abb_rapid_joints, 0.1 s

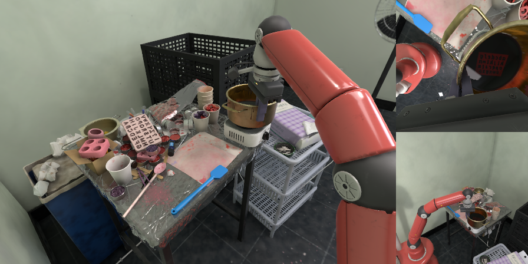R joints 32 16 -1 55 0 105 -85, 454 -255 124, 4 -3 -100, 79 -61 5, 3. Torso joints 132. Camera 218 248 445, 57 -59 -57, -74 -67 -5
MoveAbsJ [32.2,16.0,-0.9,55.4,0.0,105.3,-85.1], vmax, fine, tool0;
g_MoveTo 3.0;
Set_torso [132.1];

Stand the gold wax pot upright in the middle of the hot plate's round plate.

MoveAbsJ [32.1,15.2,-0.9,57.4,-0.1,103.6,-85.1], vmax, fine, tool0;
g_MoveTo 0.0;
